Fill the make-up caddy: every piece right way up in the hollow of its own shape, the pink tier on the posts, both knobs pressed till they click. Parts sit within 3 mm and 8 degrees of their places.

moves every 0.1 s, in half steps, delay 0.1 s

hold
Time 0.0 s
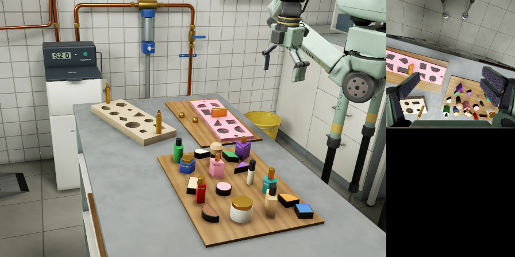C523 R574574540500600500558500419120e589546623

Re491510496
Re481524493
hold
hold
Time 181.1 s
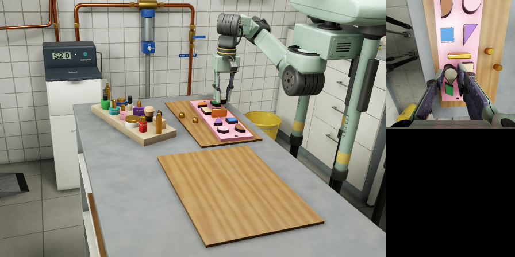C523 R536609582500600499405500470028e574565663

R500534502
R498522498
R500512498
R500508500
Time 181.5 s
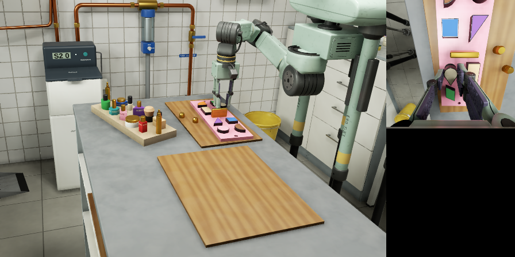C523 R536614582500600500405500470028e573567663

hold
hold
hold
R500502500
R500504500
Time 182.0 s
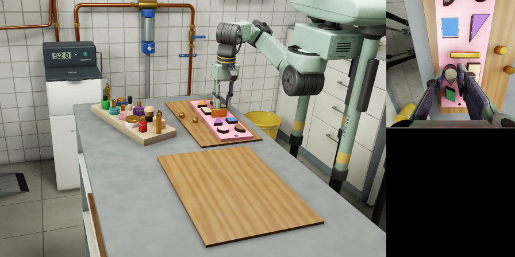C523 R536615582500600500405500470028e573568663

R500506500
R502508500
R502510500
R500510500
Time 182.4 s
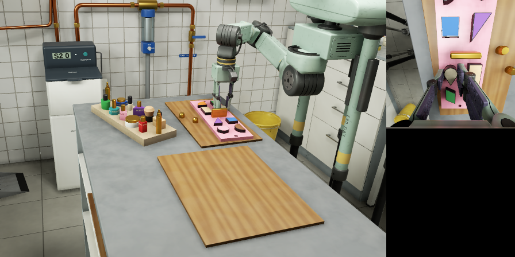C523 R537616582500600500405500470028e573568664

R500510500
R500508500
R500506500
hold
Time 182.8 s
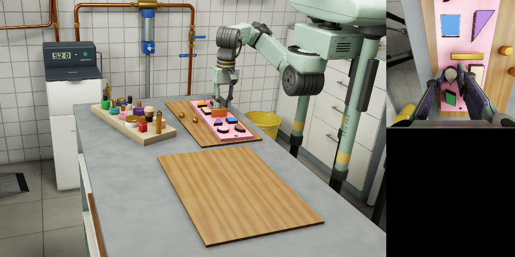C523 R536618582500600500405500470028e573569664

hold
R500502500500500500510
R500502500500500500507
hold
hold
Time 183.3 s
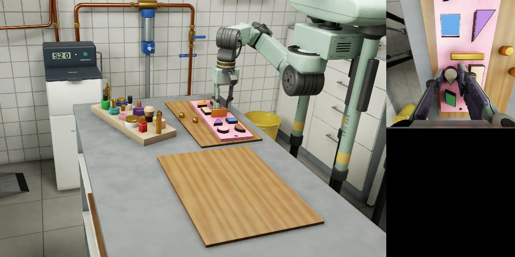C523 R536618582500600500405500470035e573569664

hold
hold
R500480500
R498458498
R498436491
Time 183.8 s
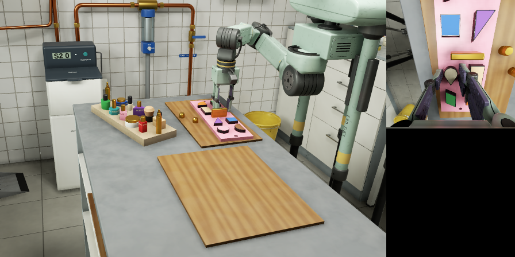C523 R536616582500600500405500470035e573567663

R495426485500504500500
R495446483500526500500
R497474485500550500500
R496490487500564500500
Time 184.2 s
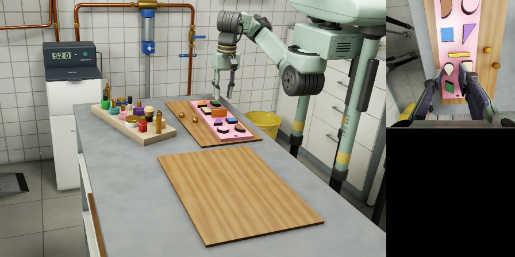C523 R536603579500600500402500482035e572558660

R494494487500566500500
R494496487498566500500e500478490
R497498485498564500488e487496494
R497502485500564500500e477506494
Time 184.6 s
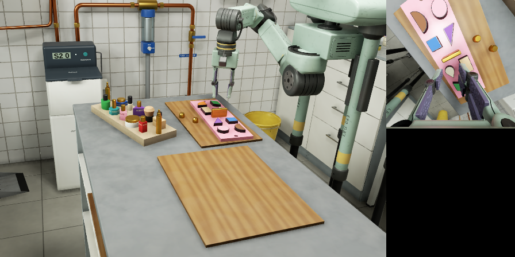C523 R535602577500600500405500530035e573552658

R495502485500564500500e479500490
R495502485500566500500e483500493
R497502485500566502500e483502493
R496504487500564502500e477512494
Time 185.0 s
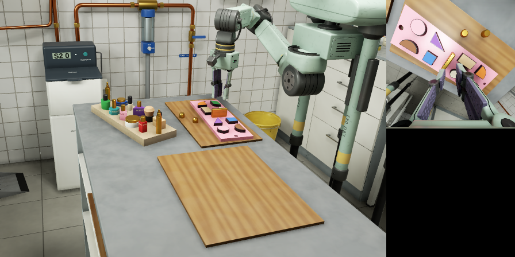C523 R534602573500600500429500570023e568552656

R496506489500560500500e483504495
R496508491500552500500e487502496
R499508494500540500500e486510497
R501512496500524500500e488514500
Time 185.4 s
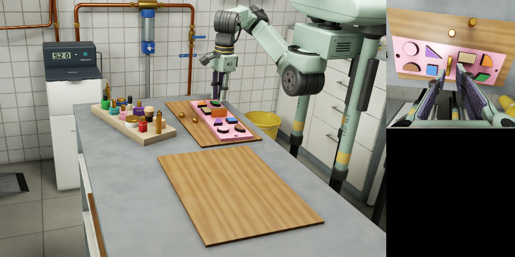C523 R533604571500600500463500593023e565554655

R499516496500510500500
R498512498
hold
hold
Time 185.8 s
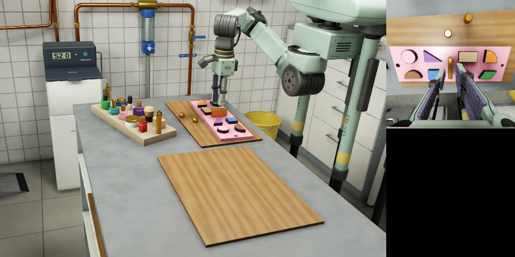C523 R533606571500600500470500595023e564555655

hold
R502512500
R502526500
R502536500
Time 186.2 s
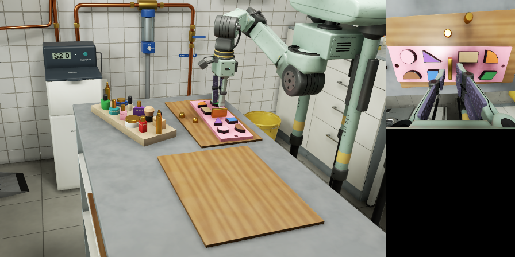C523 R533609571500600500470500595023e564556655

R500534498
R500528500
R500520500
hold
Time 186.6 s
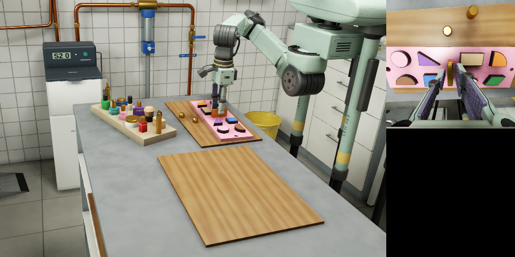C523 R533615571500600500470500595023e563558656

R500502500
hold
R500500500500500500477
hold
hold
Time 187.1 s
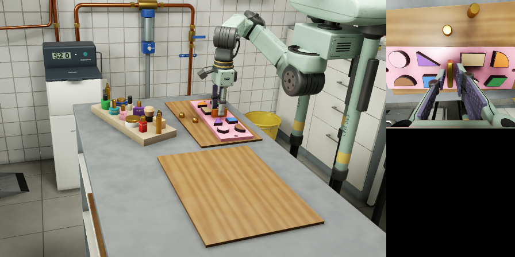C523 R533615571500600500470500595019e563558656

hold
hold
hold
hold
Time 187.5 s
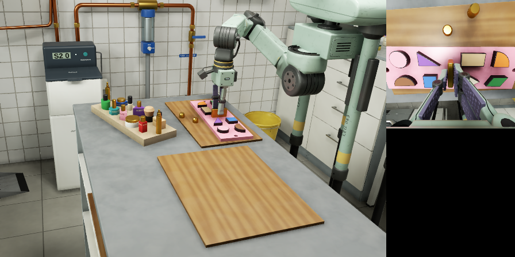C523 R533615571500600500469500595012e563558656

hold
hold
hold
R498478500
R496454499
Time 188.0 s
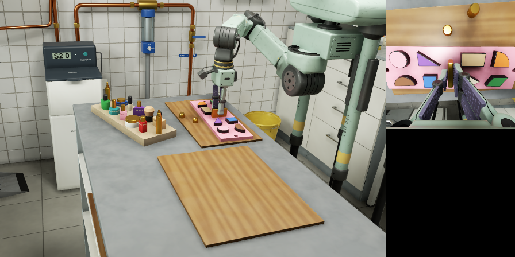C523 R533615571500600500469500595012e563557656

R488426498
R476410496
R453408491500496500500
R431418487500492500500
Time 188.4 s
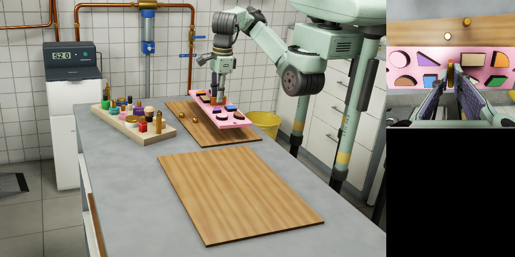C523 R529599570500600500469500595012e562551652

R411436484500486500500
R400454482500482502500
R394472481500482502500
R390482480500482502500
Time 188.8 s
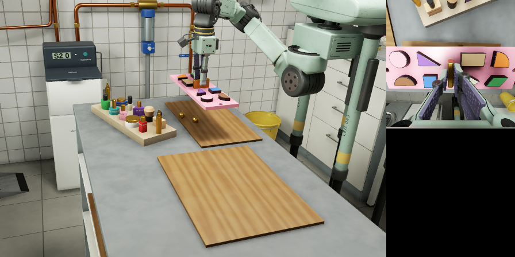C523 R510587567501600500459500591012e550548642

R388492480500480502500
R388498480500478502500
R386500479500478502500
R388502480499480504500
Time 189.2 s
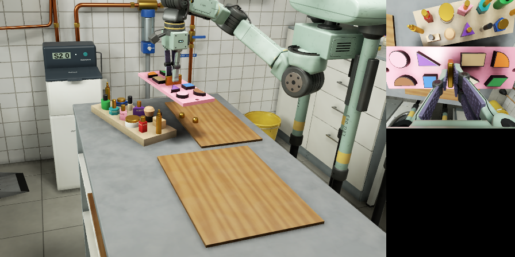C523 R487586562501600500445501584012e537551629

R392504480499482504500
R403506484499484504500
R423506486502490502500
R443508490
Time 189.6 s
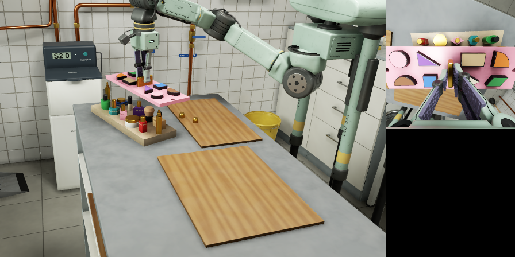C523 R466587559501600500435501576012e528553616

R465508494
R482510499
R492508499
R498506500
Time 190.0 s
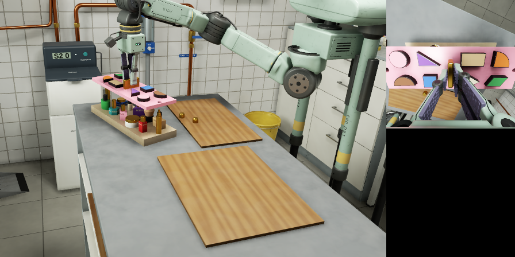C523 R459589557500600500434500576012e526555612

hold
hold
hold
hold
R500500500
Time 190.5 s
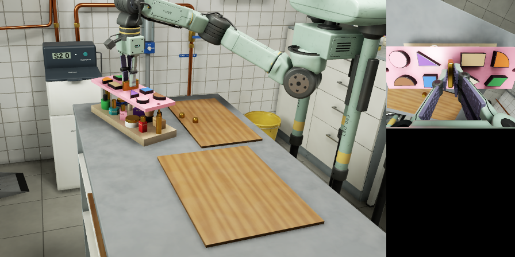C523 R459590557500600500434500576012e526555612

R500502502
R500504502
R502504500
R502506500
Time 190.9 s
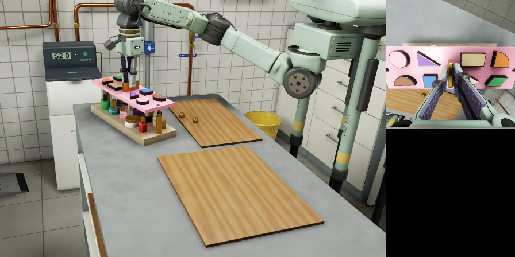C523 R459591558500600501434500576012e526556613

R500506500
R500506500498498500500
R500504500
R500504500
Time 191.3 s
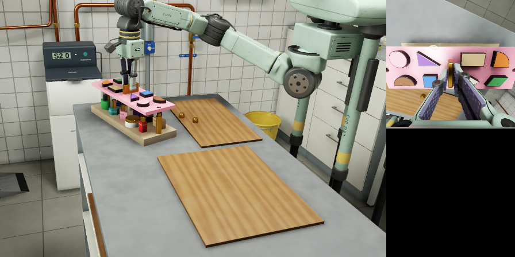C523 R459593558500600500434500575012e525557614

R500506498
R502506500
R502506500
R500506500
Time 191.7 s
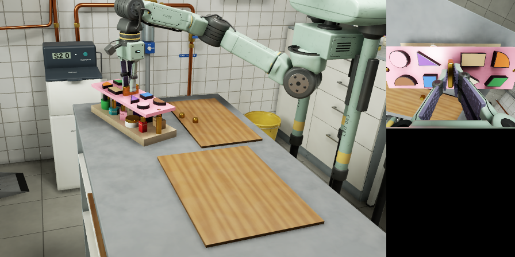C523 R459595558500600500434500575012e525557614

R500506500500500500500
R500504500
R500504502
R500502502
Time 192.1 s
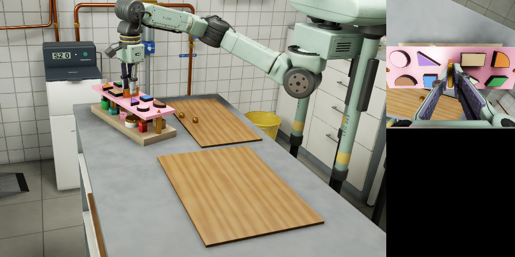C523 R459596558500600500434500575012e525558615

hold
R500498500
hold
R500500500500500500510
R500500500500500500506
hold
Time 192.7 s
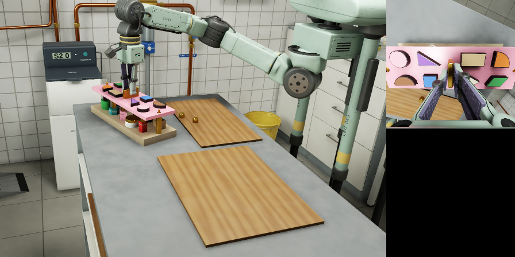C523 R459597558500600500434500575014e525558615

hold
hold
hold
R500478500
R506458501
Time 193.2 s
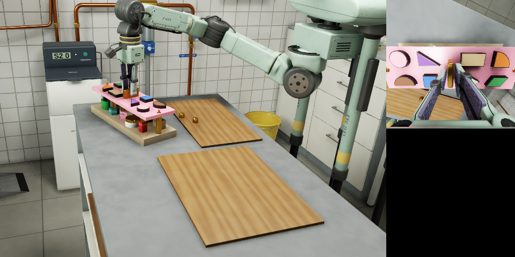C523 R459596558500600500434500575018e525558614

R538454503500494500500
R572468507502486500512
R588480510500474500500
R588490508500466500500
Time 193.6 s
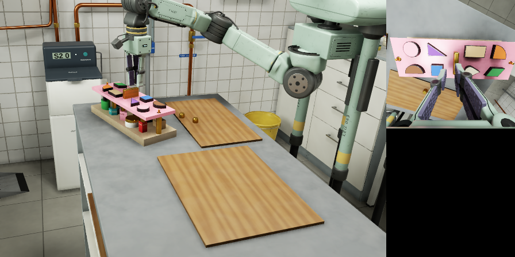C523 R469588558499600500429499570020e531554621

R586498508500460498500
R586500508500458498500
R586504508500460498500
R586510508500460498500
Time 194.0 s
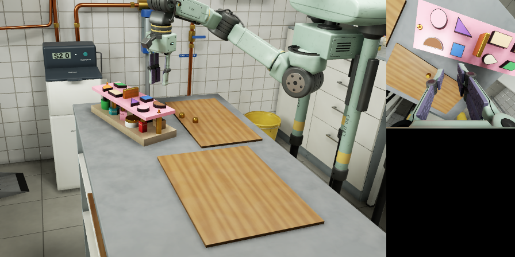C523 R487587560499600500412499548030e537554632

R588522508500460498500
R586538508498462498500e533516545
R580562508498472498500e537510543
R566578506500484498500e528520538
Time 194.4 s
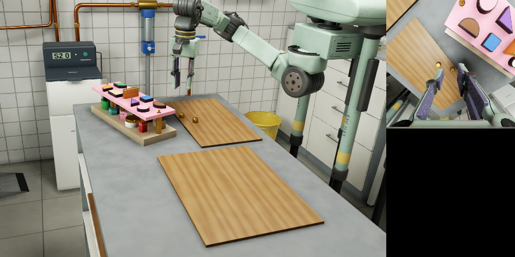C523 R505594562498600500403498522030e544557641

R542582504e511532526
R522576502e503534517
R510554502
R504534501
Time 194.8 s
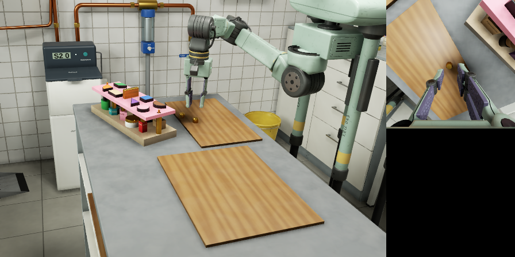C523 R513610562499600500402499518030e546563646

R500516500
hold
hold
hold
